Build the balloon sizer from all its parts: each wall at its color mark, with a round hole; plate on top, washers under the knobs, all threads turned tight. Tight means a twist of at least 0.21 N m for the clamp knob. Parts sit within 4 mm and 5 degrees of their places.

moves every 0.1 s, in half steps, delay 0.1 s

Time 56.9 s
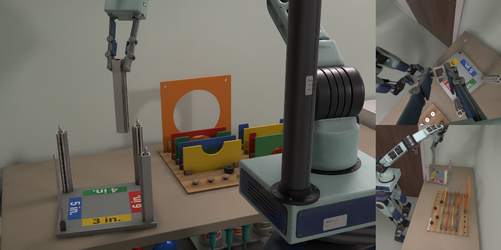C520 R453569555488588454403500525029e544516557

B501524497
B501523497
B500517498
B500508499
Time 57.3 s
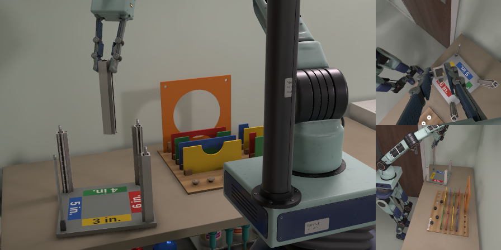C520 R444569553488588454403500526029e535516554

hold
hold
hold
hold
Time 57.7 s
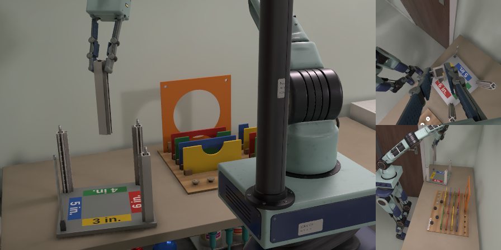C520 R442569552488588454403500526029e533516554

hold
hold
R480500486
R456502467
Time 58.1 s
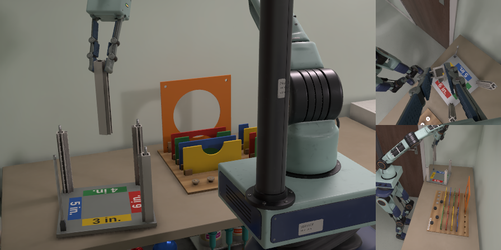C520 R442569552488588454403500526029e533516554

R435506452
R425506445
R422504441502502501500
R423504444
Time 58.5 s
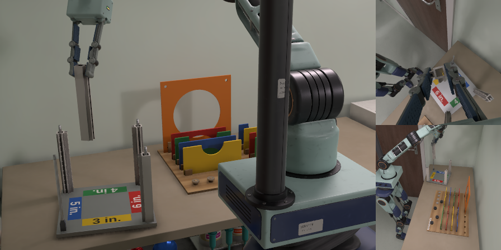C520 R430570543489588454403501526029e522518551

R435506452
R449508463
R470516479
R487524489
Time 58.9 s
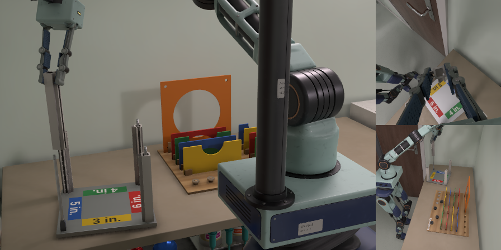C520 R415572532489589455404501526029e509521546

R496526498
R502522501
R502512501
hold
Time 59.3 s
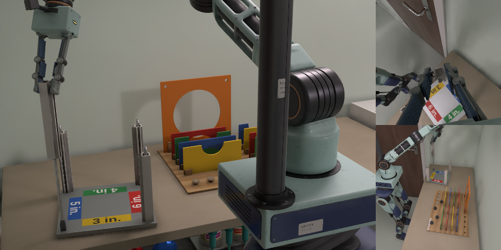C520 R414577531488589455404500527029e509523546

hold
R497528501500494500500
R497560501500488500500e487532516
R497584501500478500500e479546519
